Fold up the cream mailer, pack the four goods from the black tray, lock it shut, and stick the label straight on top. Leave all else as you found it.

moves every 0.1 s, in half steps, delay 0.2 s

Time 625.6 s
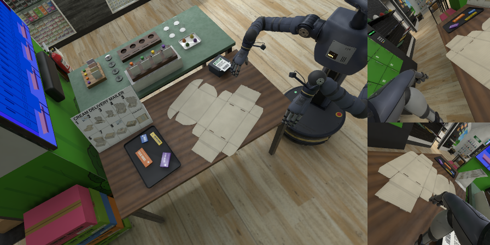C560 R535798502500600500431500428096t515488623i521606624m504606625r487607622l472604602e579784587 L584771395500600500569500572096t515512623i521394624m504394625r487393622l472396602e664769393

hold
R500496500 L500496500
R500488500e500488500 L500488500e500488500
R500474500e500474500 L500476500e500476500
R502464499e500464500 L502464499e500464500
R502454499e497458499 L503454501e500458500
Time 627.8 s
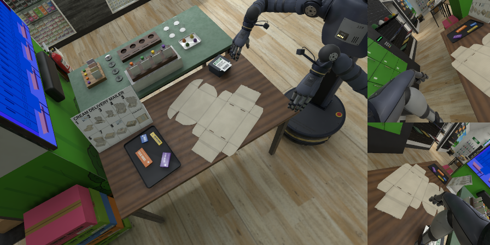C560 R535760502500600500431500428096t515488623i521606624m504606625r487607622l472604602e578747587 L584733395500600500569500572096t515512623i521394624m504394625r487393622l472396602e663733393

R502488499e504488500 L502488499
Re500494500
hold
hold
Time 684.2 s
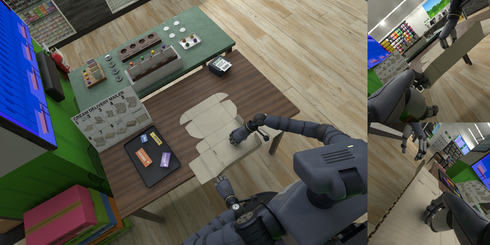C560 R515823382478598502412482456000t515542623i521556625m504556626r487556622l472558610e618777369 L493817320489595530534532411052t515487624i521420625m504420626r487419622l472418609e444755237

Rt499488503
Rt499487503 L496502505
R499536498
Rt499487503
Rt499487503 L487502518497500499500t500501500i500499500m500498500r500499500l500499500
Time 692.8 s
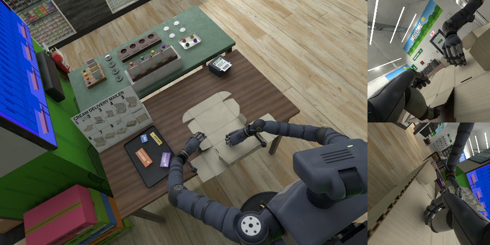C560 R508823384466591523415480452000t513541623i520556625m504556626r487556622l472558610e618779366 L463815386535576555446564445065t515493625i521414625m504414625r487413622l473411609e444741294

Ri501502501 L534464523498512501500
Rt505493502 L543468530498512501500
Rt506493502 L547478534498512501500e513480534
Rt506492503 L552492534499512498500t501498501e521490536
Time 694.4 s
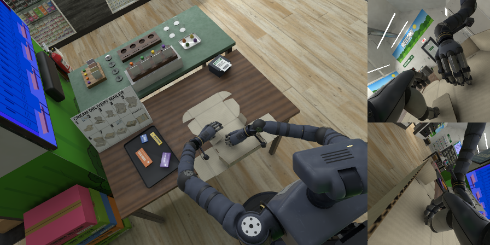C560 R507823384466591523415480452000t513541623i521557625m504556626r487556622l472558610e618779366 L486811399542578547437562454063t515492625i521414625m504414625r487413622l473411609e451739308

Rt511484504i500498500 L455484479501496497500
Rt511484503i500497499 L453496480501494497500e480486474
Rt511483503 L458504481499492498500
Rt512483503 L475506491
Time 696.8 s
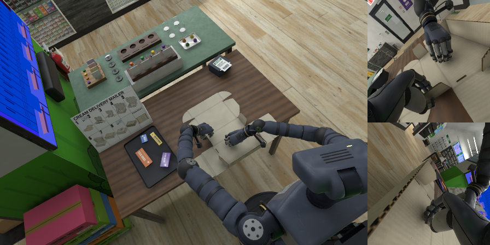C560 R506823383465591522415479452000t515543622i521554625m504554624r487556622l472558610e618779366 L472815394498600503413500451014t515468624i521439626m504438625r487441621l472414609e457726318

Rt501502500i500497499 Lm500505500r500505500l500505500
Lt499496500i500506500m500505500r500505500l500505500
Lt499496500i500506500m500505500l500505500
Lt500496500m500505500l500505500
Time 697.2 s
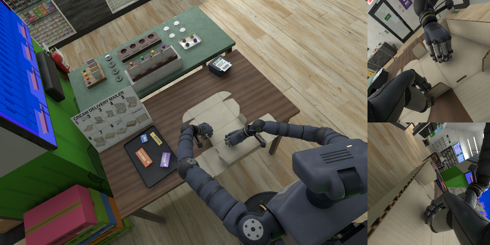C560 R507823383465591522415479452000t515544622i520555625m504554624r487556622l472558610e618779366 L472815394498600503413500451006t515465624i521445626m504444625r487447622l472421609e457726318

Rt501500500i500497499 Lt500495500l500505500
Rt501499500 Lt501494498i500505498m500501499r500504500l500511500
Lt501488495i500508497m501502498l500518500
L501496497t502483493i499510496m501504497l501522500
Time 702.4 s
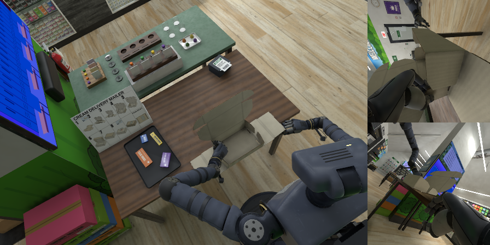C560 R587835400421562493439421495020t515529624i521564625m504564625r487565622l472567610e648782345 L484811374461560570413501451000t514461624i521449626m504449625r487454620l472451609e440720296

R479400495500482496500t501512496i500494498m500497499e546464505
R469406492500480496500t501507498i500497499e532468513
R459416486500480496500t500497501i500502501m500501501r500501500l501501500e522474516
R475458491501484497500t499491503i500505502m500502501r500499500l501499500e505486518
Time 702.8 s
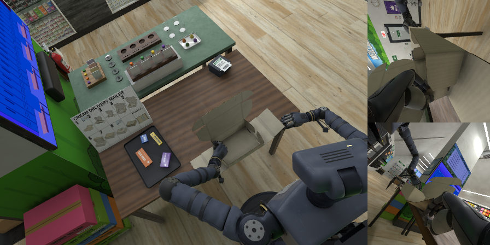C560 R584815399425564486437423488003t516542621i521558623m504561624r487563622l472566610e658776344 L484811374461560570413501451000t515461624i521449626m504449624r487454620l472451609e440720296

R510524511501490497500t499490503i500504502m500502501e483502520
R521566536501494497500t500496502r500496500l500496500e457514534
R501572558502496495500t501507498i500496499m500498500e430516555
R480550565502496495500r500498500e423508568
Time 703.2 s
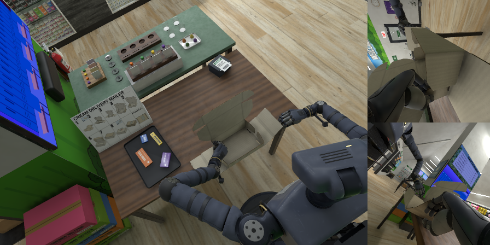C560 R582812399429567479436425481014t515533624i521562625m504562625r487563622l473565610e659773348 L484811374461560570413501451000t514461624i521449626m504449625r487454620l472451609e440720296

R471520561502492495500t500502499i500498499m500499500r500501500l500501500
R469484544501488497500t499487502i500509501m500509501r500509500l500508500
R469446519499486503500t499482502i500513501m500508500r500512500l500511500
R466430495499484503500t499487502i500509501m500510501r500508500l500508500
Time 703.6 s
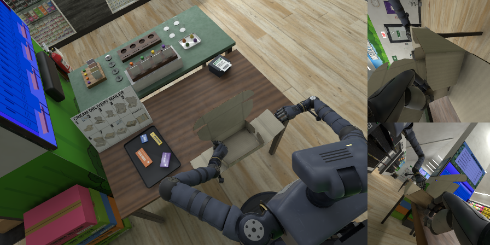C560 R579819411431568476436427477006t516539622i521559624m504560625r487561622l473563610e644774361 L484811374461560570413500451000t514461624i521449626m504449625r487454620l472451609e440720296

R458430484499486503500t500486501i500512500m500512500r500511500l500512500
R447440476500488500500t500495500i500505500m500511500r500504500l500505500
R437452470500492500500t500489500i500511500m500518499r500511500l500510499
R429464463t500497500i500503500m500510500r500503500l500503499e500508491
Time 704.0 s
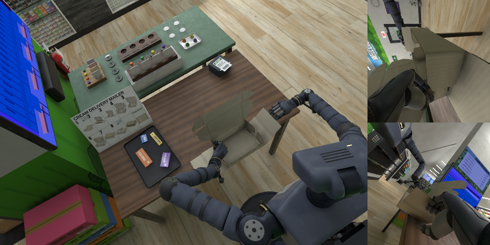C560 R571805409433567468440426471040t515519625i521575626m504573625r487575622l472578610e641772365 L484811374461560570413500451000t515461624i522449626m504449624r487454620l472451609e440720296

R421476458t500490500i500510500m500515499r500510500l500510499e496512488
R418490455t500492500m500512500r500508500l501505500
R418508455m500511500
R429524465501498497500t500496500i500503500r500503499l500503500
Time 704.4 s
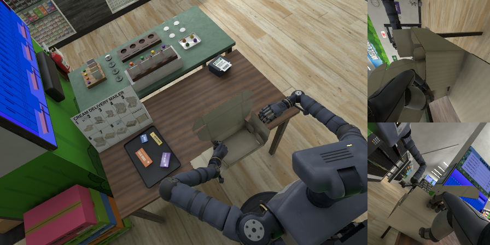C560 R555798400434567466440426469061t515511625i521584626m504589624r487584622l472587609e641774364 L484811374461560570413500451000t514461624i522449626m504449624r487454620l472451609e440720296

R449534477506494490500m500502500
R468532487510494481500t500504500i500496500m500492501r500496500l499497500
R480528492514496475500t500504500i500498500m500498501r500497500l500497501
R489520497513500477500t501514499i500492500m500497500l500499500
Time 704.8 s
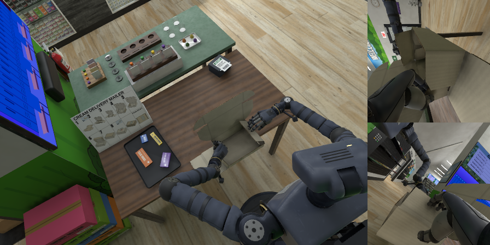C560 R542803393439571466438430465072t515506625i521589626m504596625r487589621l473591609e635778362 L484811374461560570413500451000t514461624i521449626m504448625r487454620l472451609e440720296

R496510500t502525496i500485499m500493499r500498500l500499500
Rt502531493i500479498m500489499
Rt499489501i500499500m500494501
Rt499478503i500506501m500498501
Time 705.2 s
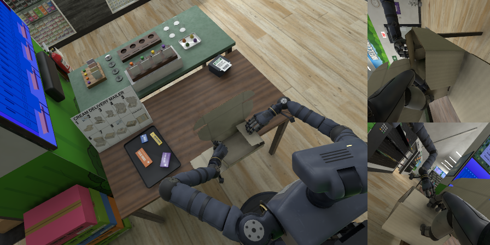C560 R541806392448580471430440460043t516526623i521581625m504588625r487585621l472587609e635776364 L484811374461560570413500451000t514461624i521449626m504448625r487453620l472451609e440720296

Rt499476502i500510500
Rt500492500i500506500
Rt500500499i500501500
Rt500503500i500499500
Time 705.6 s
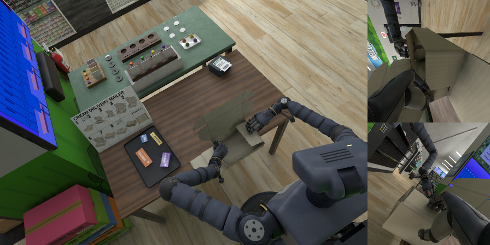C560 R541806393448580471430440460061t515508625i521584625m504583625r487584622l472586609e635776364 L484811374461560570413500451000t514461624i522449626m504448625r487454620l472451609e440720296

R496506500503500494500t500506500i500495500m500495500r500495500l500496500
R494514497508500485500t500506500i500495500
R493518495509500479500t500505500i500495500r500495500l500496500
R494518497512500476500t500504500i500495500m500495500r500496500l500496500e508484516
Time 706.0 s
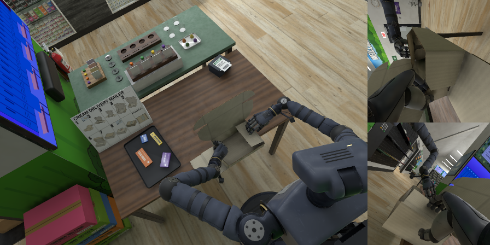C560 R541806392450582473429443459056t515512624i521582625m504583625r487581622l472583609e635776364 L484811374461560570413500451000t514461624i522449626m504448625r487454620l472451609e440720296

R495518498515500472500t500504500i500500499m501500500r500495500l500496500e507480521
R496516500517500468500t500504500i500501500m500501500r500495500l500496500e502478521
R497518499525502471500t500504500r500495500l500496500
R499518498539504479500t500504500r501500500l500496500
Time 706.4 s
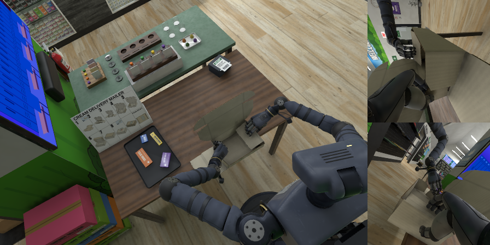C560 R540810392466592481420461455048t515517624i521579625m504581625r487576622l472578609e636773368 L484811374461560570413500451000t514461624i522449626m504448625r487454620l472451609e440720296

R503518496551504485500t500506500l500501500
R503518496555506485500t500505499i500496500m500498500r500501500
R501518497554510487500i500495500r500499500
R501516497554512494500t500503499i500493500m500497500l500499500
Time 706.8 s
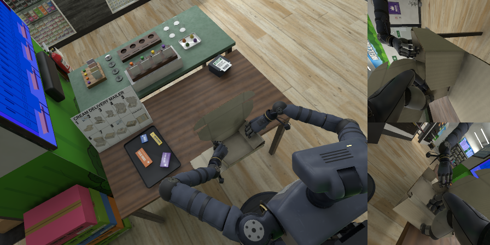C560 R541813392482597518414493450042t515524624i521581625m504581625r488576622l472577609e641769369 L484811374461560570413500451000t514461624i522449626m504448625r487454620l472451609e440720296

R501514502548508502500t500503500m500497500r500499500l500498500
R503516505540504511500r500499500l500498500
R501516506532504510500t500502500i500496500m500498500l500498500 L498520496
R499512503529508503500t500503500i500495500m500498500l500497500
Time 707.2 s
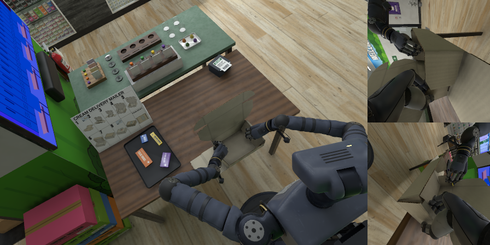C560 R541815393484586549411508456035t516527623i521577625m504577625r488575622l472576609e645770365 L484811374461560570413500451000t514461624i522449626m504448625r487454620l472451609e440720296

R496506502521506500500m500498500r500499500
R499504503510498506500t500503500i500496500m500497500l500498500
R500502504502492512500t500504499i500495499m500497500l500497500
R503502505496488514500t500506499i500494499m500497500r500499500
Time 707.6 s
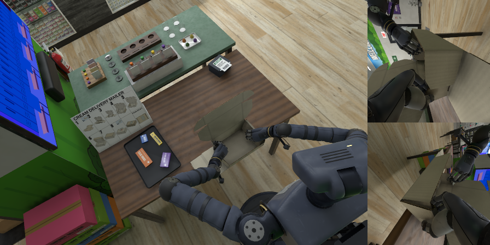C560 R541816393482575564409512460031t516529624i521574626m504575625r488574622l472573609e647775358 L484811374461560570413501451000t514461624i522449626m504448625r487454620l472451609e440720296

R503502505494484514500t500507498i500493499m500497500
R503502505492484515500t501508498i500493499r500499500l500499500
R503502505492488511500t501509498i500493499m500497500r500498500l500498500
Rt501509497i500493498m500498499
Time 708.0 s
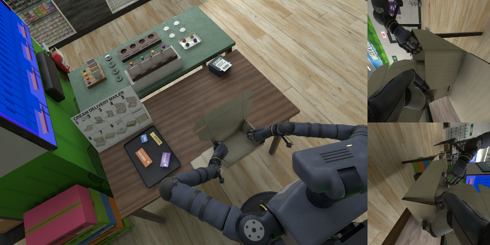C560 R542816393468574559413501451025t516531623i521572625m504571625r488572622l472570609e652770360 L484811374461560570413500451000t515461624i522449626m504449625r487454620l472451609e440720296

Rt501509497i500492498m500497499r500498500l500498500
Rr500498500
Rt501511497i500492499
Rt501511497m500499500r500498500
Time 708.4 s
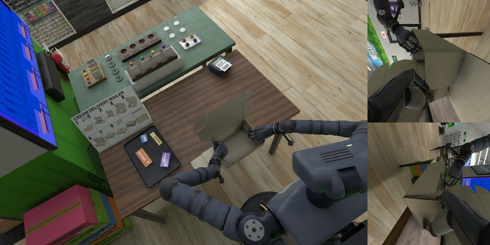C560 R542816394463574556414496448019t516535622i521568625m504568624r488570622l472568609e654765363 L484811374461560570413500451000t515461624i522449626m504449625r487454620l472451609e440720297

Rt501513496i499493498m500498499r500498499
Rt501514496i499492498m500497500r500498499l501498500
Rt501515495r500498500
Rt501515495i500492498m500498500
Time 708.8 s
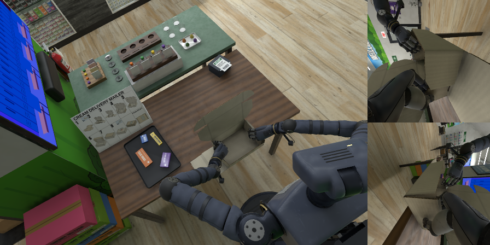C560 R542816394463574556414497448014t516537622i521565624m504566624r488568621l472568609e655765363 L484811374461560570413500451000t515461624i522449626m504449625r487454620l472451609e440720297

Rt502517494i500492498m500497499l500498500
Rt502517493i500492498r500498500
Rt502518492i499491497m500496499l500498500
Rt502519492i499490497r500498499
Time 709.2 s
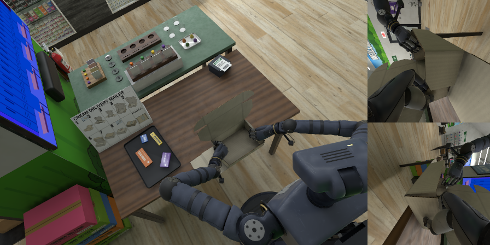C560 R543816394463574556414497448009t516540622i521562624m504564624r488566621l473565609e655765363 L484811374461560570413500451000t515461624i522449626m504449625r487454620l472451609e440720297

R491502500500498500500t502520492r500497499
R488510507503494496500t502521491i500489497m501496499l500499500
R487518509503490494500t503523490m501495499r500499500
R489528506502488495500t503523489i500488496r500499500
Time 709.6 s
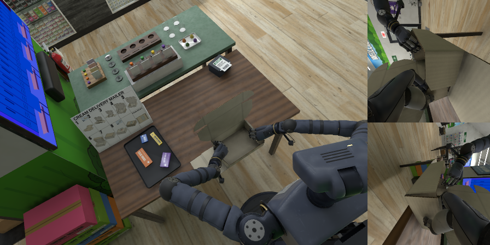C560 R542817394463574556415497447008t516540622i520562624m504563624r488563620l473564610e655765363 L484811374461560569413500451000t515461624i522449626m504449625r487454620l472451609e440720297

R493532504499488498500t504524489m500495498 Lt502478491i498515494m501506497
R495528503i500487495r500498500 Lt500494498i499504498m500502499r500500501
Lt500501500i500499500m500499500r500499500l500499500
Lt500502500i500498500m500498500r500497500l500497500
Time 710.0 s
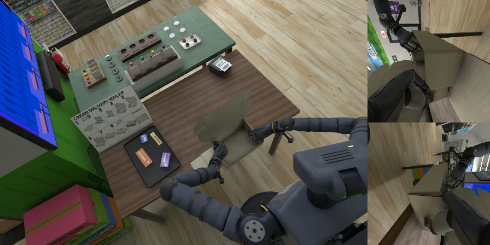C560 R541818395460573555419499441007t514540622i521561624m504562624r488563621l473563610e653763367 L484811373461560569413500450000t515461624i521448626m504448625r487455620l472451609e440720297

R496526502 Lt500503500i500497500m500497500r500496500l500496500
Rr500498500 Lt500504500i500495500m500495500r499494501l500495500
Lt500512500i500486499m500488500r498478503l500483500
Lt500509500m500488500r499478503l500485500
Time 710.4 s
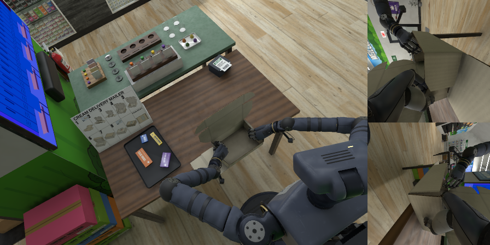C560 R541818395460574555419499441007t514539622i521561624m504561623r488562621l473563610e653762367 L484811373461561569413500451004t515464624i521445626m504446625r488454618l473448609e440720297

Lt500506500i500491499r500480502l500490500
Li500497500m500496501r502491501l500495500
Lr501499501
Li500501500
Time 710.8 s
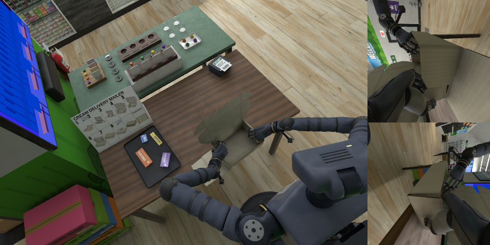C560 R541818395460574554419499441007t513539622i521561624m504562623r488562621l473563610e653762367 L484813373461562568413500451026t515474624i521431625m504433625r487431621l472433609e440721297

L497496504r500502500
Rt505525488r500497499 L498468501e490486481
L501438493498500496500e478470458
Re495508498 L498412479493500488500e466462423
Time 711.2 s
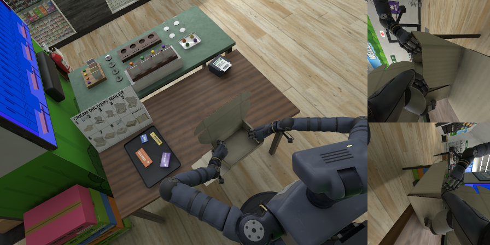C560 R541818395459574554419499441007t513539622i521561624m504562623r488562621l473563610e653762367 L484812373461563568413500451027t515474624i521432625m504432626r488431622l472430610e440721297

Re493508499 L492406463488500473500e462464393
L485438445479498452500e465486374
L478480432473498435500t500499500m500501500r500501500
L472502426469498428500t500499500
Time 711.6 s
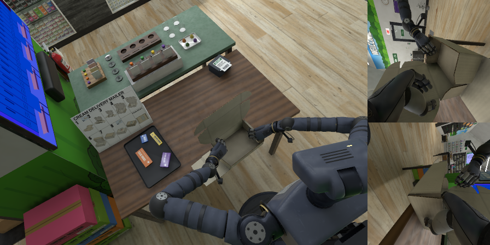C560 R541818395459574554419499441007t513540622i521561624m504562623r487562621l473563610e653762367 L484793364475575561415513449027t515474624i521432625m504432626r488431622l472430610e432713274

L469512424469498428500
L464522419472498429500i500501500
L459538413481496433500m500501500r500501500l500501500e513542418
R498522501 L446564415500492448500t500496499i499502499m500502499e516544440
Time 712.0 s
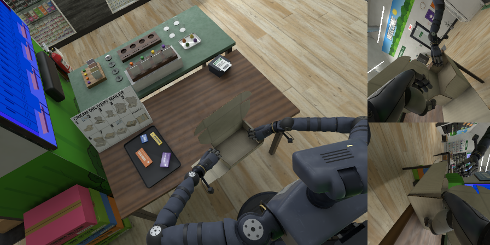C560 R541818395459574554419499441007t513540622i521561624m504562623r487562621l473563610e653762367 L480795345520588543431544442026t515473624i521432625m504433626r488432622l472430610e431723248

L436586421517488464500t500501500i499500500m500501500r500502500l500502500e515548460
L431598421524484474500t500496499i500502499m500501499
L434604426525484478500t500500501i500502500m500501500
L445614439522486482500t500497500i500501500
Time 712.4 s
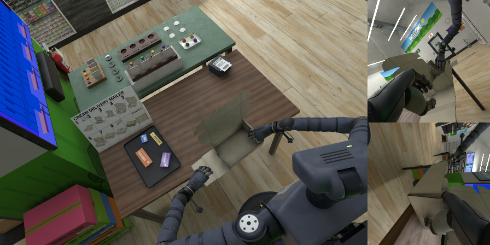C560 R541818395460574554419499441007t513540622i521561624m504562623r487562621l473563610e653763367 L468810327542574553453568443023t515472624i521434625m504434625r488434621l472432610e435733238

L459618456515490485500t501490497i500504499m500503499
L477606483507496492500t500497499i500499500m500501500
L493582504t500504501i500500501m500499501
L502546508498500501500
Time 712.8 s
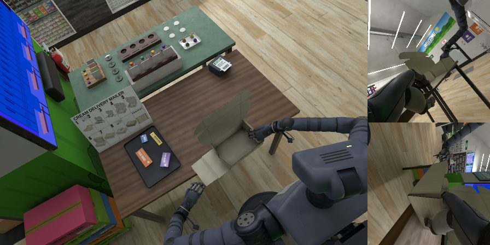C560 R541818395460574554419499441007t513540622i521561624m504562623r487562621l473563610e653763367 L458832317545561566465579450013t516465622i521437624m504437624r488434621l472432610e440753246

L503518505
hold
hold
hold
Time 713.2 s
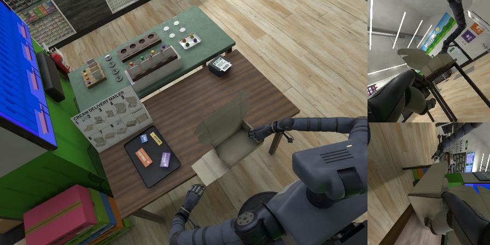C560 R541818395460574554419499441007t513540622i521561624m504562623r487562621l473563610e653763367 L459837318544561566465579450021t515471624i521436625m504435626r488434621l472432610e443758249

hold
L497504504
hold
L498504505
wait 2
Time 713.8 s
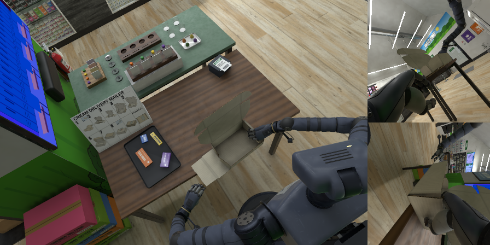C560 R541818395460574554419499441007t513540622i521561624m504562623r487562621l473563610e653763367 L458838318544561565465579449021t515471624i521436625m504435626r488434621l472432610e443758250

L502502504
L519506515500492500500
L535508527500486500500
L527494531500488500500
